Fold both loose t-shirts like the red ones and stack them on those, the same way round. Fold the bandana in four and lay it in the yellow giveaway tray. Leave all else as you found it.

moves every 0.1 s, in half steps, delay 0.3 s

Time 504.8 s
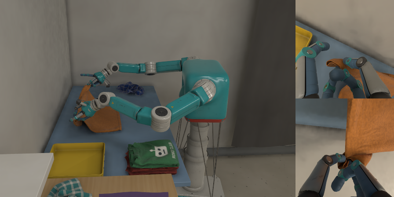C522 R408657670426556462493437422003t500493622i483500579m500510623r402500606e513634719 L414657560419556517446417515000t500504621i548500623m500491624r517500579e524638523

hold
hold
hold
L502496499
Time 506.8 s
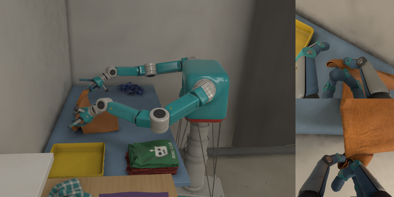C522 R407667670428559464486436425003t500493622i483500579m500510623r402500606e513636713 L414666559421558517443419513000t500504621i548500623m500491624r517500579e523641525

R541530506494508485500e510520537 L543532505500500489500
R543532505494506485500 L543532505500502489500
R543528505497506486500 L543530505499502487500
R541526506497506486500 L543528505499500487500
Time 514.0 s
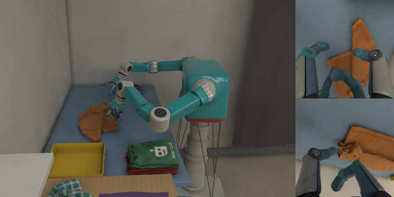C522 R448673680457589484482474405048t500470623i483500579m500532623r402500606e519638741 L461670581466594504441482422048t500531623i548500623m500470623r517500579e522640525

R509496490512488498500 L506496528508468493500
R507496491510488498500 L506498526508470493500
R506498489510488498500 L505500524506470493500e483498524
R505500492510488498500 L504502522504470494500e485488517
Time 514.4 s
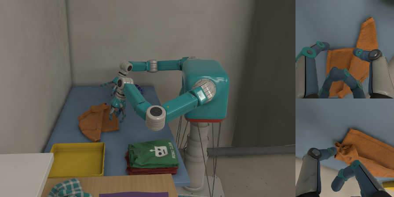C522 R450672678461591488491483402048t500470623i483500579m500532623r402500606e518635739 L463670587472596502461490408048t500531623i548500623m500470623r517500579e518641531

R506502489510488498500 L505506519504472494500e489492515
R506504489508488499500 L505508518504474494500e489490515
R506502489508490499500 L505508518504476494500e490488513
R505504490507490497500 L502508516504476494500e491496514
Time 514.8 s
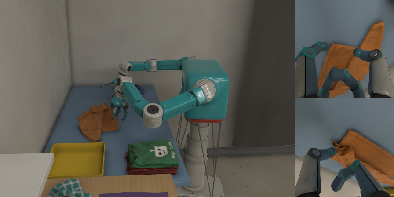C522 R451673676463592491500490400048t500470623i483500579m500532623r402500606e516634736 L463671592476597500482495402048t500531623i548500623m500470623r517500579e515640535

R505504490506490498500 L501510514503478497500
R505504490506492500500 L503510514503480497500
R503504490506494500500 L502508512503482497500
R503502490506494498500 L502506510501484497500
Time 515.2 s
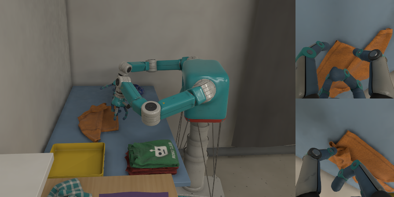C522 R451674674465593493508496400048t500470623i483500579m500532623r402500606e516634733 L464674596480598499499498400048t500531623i548500623m500470623r517500579e513639539

R504502494504494499500 L501506508501486497500
R503500497
L503498501500498500500
hold
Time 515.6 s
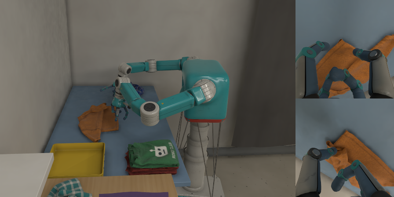C522 R452676672466594495513500401048t500470623i483500579m500532623r402500606e515633731 L464676598483599498512500401048t500531623i548500623m500470623r517500579e512641541

hold
Li492500500r499500507
Li489500501r496500511
Li493500503r494500512
Li484500497r493500512
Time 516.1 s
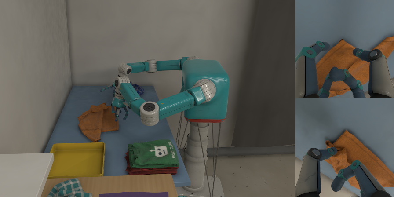C522 R452676672466594495513500401048t500470623i483500579m500532623r402500606e515633731 L464676598483599497513500401048t500531623i547500623m500470623r517500580e512641542

Li484500497r493500511
Li484500496r492500511
Li485500495r491500511
Li486500494r490500510
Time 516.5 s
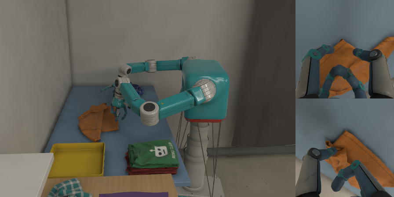C522 R452676672466594495513500401048t500470623i483500579m500532623r402500606e515633731 L464676598483599498513500401048t500531623i530500623m500470623r510500595e512641542

Li486500493r489500510
Li487500493r488500509
Li488500492r488500508
Li488500491r487500508
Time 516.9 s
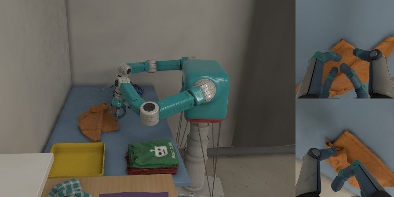C522 R452676672466594495513500401048t500470623i483500579m500532623r402500606e515633731 L464676598483599498513500401048t500531623i516500617m500470623r501500606e512641542

R502498499 L501498502i489500491r486500507
R502506499 L500506504i490500490r486500506
R499516498 L497514510i491500489r485500505
R499522498502500499500 L496520512i491500489r485500504
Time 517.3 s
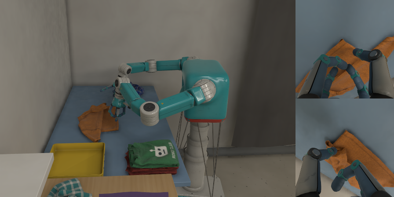C522 R452676672466594495513500401048t500470623i483500579m500532623r402500606e515633731 L464676598483599498513500401048t500531623i499500607m500470623r485500618e512641542

R499528498 L494524513i492500489r485500503
R499532498 L494528513501498502500i493500488r484500502
R499534498 L497532514i494500488r484500501
R500534500e501510497 L499534509i496500489r484500500
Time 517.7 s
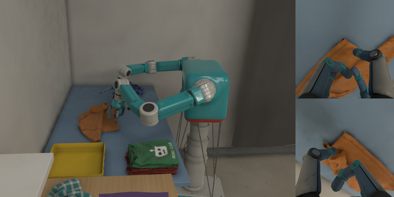C522 R451681672467594496513500401048t500470623i483500579m500532623r402500606e515636730 L463681601483599497513500401048t500531623i489500594m500470623r467500623e511643544

R500536500501500502500e501510497 L500534504r484500499
R500532500e504516499 L501532502r484500498
R504530499 L501530502r484500497
R502522499 L502524499i500500499r484500496
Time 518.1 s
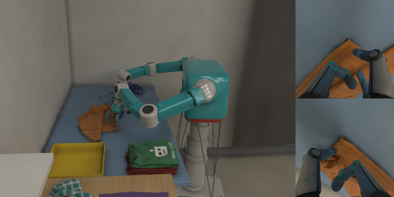C522 R451689672466594496513501401048t500470623i483500579m500532623r402500606e516639729 L462688603483598498514500401048t500531623i483500581m500470623r448500624e512647546

R503518501 L502518499r484500495
R503510501 Lr484500494
R500502500 Lr486500494
Lr489500495
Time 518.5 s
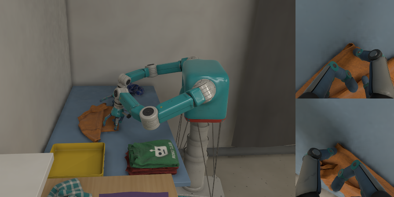C522 R451695672466594496513501401048t500470623i483500579m500532623r402500606e516642729 L462694603482598498514500401048t500531623i483500579m500470623r429500620e513650546

Lr491500496
Lr493500496
Lr494500496
Lr494500497
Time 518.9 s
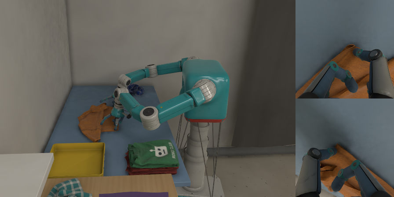C522 R451695671466594496513500401048t500470623i483500579m500531622r402500606e516642729 L462694603482598498514500401048t500531623i483500579m500470623r414500614e513650546

L502500499
Lr495500497
Lr495500496
hold
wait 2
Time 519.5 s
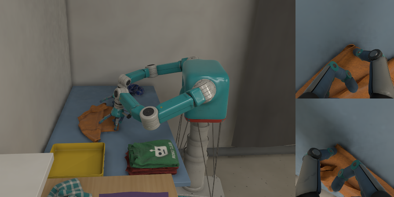C522 R451695671466594496513500401047t500470623i483500579m500531622r402500606e516642729 L462694603482598498514500401048t500531623i483500579m500470623r405500609e513650546

hold
Lt500488502m500507502
Lt500490503
Lt500488501
Lt500484497m500509500
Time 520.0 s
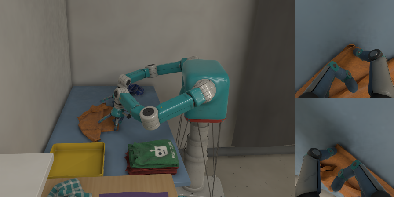C522 R451695671466594496513500401047t500470623i483500579m500531622r402500606e516642729 L462694603482598498514500401047t500531623i483500579m500470623r402500606e513650546

Lt500482495m500510499
Lt500486496m500510498
Lm500511498
Lm500511497
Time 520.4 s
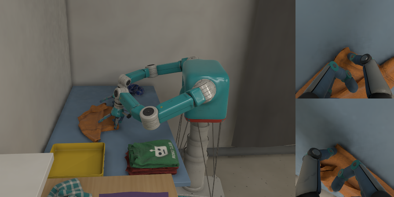C522 R451695671466594496513500401048t500470623i483500579m500531622r402500606e516642729 L462693603482598498514500401016t500510623i483500579m500480624r402500606e513650546

Lm500511497
Lt500497498m500511496
Lt500495496m500511495
hold
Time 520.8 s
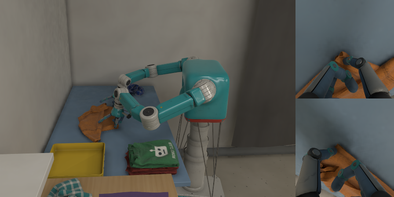C522 R451695671466594496513500401048t500470623i483500579m500531622r402500606e516642729 L462694603482598498514501401003t500504622i483500579m500488623r402500606e513650546

Rt500509500m500492501
Rt500510503m500493502
Rt500510502
Rt500513499m500493501
Rt500515497m500492500
